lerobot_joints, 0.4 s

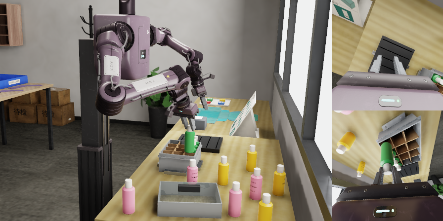R joints 19 48 -38 126 -72 -31 65, 365 -75 211, 19 46 -87, -93 38 -1, 23. L joints 96 93 -121 130 -57 -31 -42, 369 365 207, 32 10 -94, 33 -95 1, 35. Torso joints 930. Base. Camera 621 -1544 624, -23 95 -23, 97 24 2
{"right_j1.pos": 18.6, "right_j2.pos": 47.9, "right_j3.pos": -37.6, "right_j4.pos": 126.5, "right_j5.pos": -72.2, "right_j6.pos": -30.6, "right_j7.pos": 64.9, "right_grip.pos": 21, "left_j1.pos": 96.3, "left_j2.pos": 92.5, "left_j3.pos": -120.8, "left_j4.pos": 129.7, "left_j5.pos": -56.6, "left_j6.pos": -31.0, "left_j7.pos": -42.0, "left_grip.pos": 32, "t1.pos": 930.3, "forward.pos": 0.0, "left.pos": 0.0, "turn_left.pos": 0.0}

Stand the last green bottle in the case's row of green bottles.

{"right_j1.pos": 20.6, "right_j2.pos": 47.6, "right_j3.pos": -40.0, "right_j4.pos": 125.7, "right_j5.pos": -71.4, "right_j6.pos": -30.7, "right_j7.pos": 65.2, "right_grip.pos": 16, "left_j1.pos": 96.3, "left_j2.pos": 92.6, "left_j3.pos": -120.8, "left_j4.pos": 129.7, "left_j5.pos": -56.6, "left_j6.pos": -30.9, "left_j7.pos": -42.1, "left_grip.pos": 32, "t1.pos": 930.0, "forward.pos": -0.1, "left.pos": -0.2, "turn_left.pos": 0.0}
